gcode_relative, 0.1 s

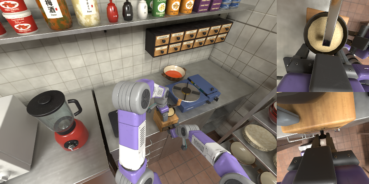R 360 357 34, 3 50 -86, 100 -5 0, 23. L 327 446 124, 18 -1 -98, -5 -100 0, 80. Camera 1 74 802, 28 65 -71, 92 -39 0

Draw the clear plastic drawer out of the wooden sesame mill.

T1 G91 G1 X0.3 Y-4.5 Z0.0 A0.0 B0.0 C0.0 S0.0
T2 G91 G1 X0.0 Y0.0 Z0.0 A0.0 B0.0 C0.0 S73.0
